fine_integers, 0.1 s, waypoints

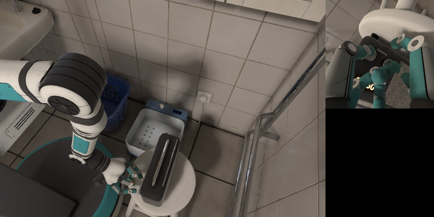R 107 -426 513, 2 -79 -62, 95 -17 25, 37, tips 0 -29 147, 43 -14 147, 17 23 147, 13 -18 90, 15 5 117. Camera -61 -602 1376, 51 21 -83, 38 -93 0
10730,-42623,51304,18625,13841,-6499,3709,0,-2857,14670,4286,-1406,14681,1716,2348,14660,1278,-1788,9043,1455,490,11662

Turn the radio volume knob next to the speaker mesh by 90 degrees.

12795,-42787,51178,17179,16922,-12882,3718,0,-2848,14670,4224,-1364,14645,1720,2338,14665,1172,-1692,9404,1735,602,11272
